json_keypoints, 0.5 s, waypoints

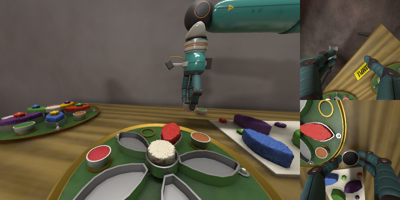R 452 -231 86, 0 0 -100, 92 -39 1, 34, tips 0 -26 145, 12 25 147, -12 25 147. L 304 442 153, -1 1 -100, 99 17 0, 70, tips 0 44 145, 12 -43 146, -12 -43 147. Base. Camera 187 -25 169, 94 -26 -23, -26 -96 0
{"right": {"points": [451.2, -230.7, 206.3, 426.8, -220.6, 86.2, 476.8, -241.5, 86.5], "thumb": [0.0, -26.2, 145.3], "index": [11.5, 25.4, 146.6], "middle": [-11.5, 24.8, 146.9]}, "left": {"points": [304.5, 441.5, 273.3, 348.0, 449.9, 153.2, 259.8, 434.5, 153.5], "thumb": [0.0, 43.7, 145.5], "index": [11.5, -42.7, 146.5], "middle": [-11.5, -43.0, 146.9]}, "base": [0.0, 0.0, 0.000]}

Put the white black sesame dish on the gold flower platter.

{"right": {"points": [441.6, -101.8, 184.2, 422.7, -99.9, 64.0, 461.9, -102.3, 64.3], "thumb": [0.0, -16.7, 142.6], "index": [11.5, 18.5, 144.9], "middle": [-11.5, 16.4, 144.9]}, "left": {"points": [304.4, 441.8, 273.3, 348.1, 450.0, 153.2, 259.6, 434.7, 153.5], "thumb": [0.0, 43.7, 145.4], "middle": [-11.5, -43.7, 146.8]}, "base": [0.0, 0.1, 0.000]}
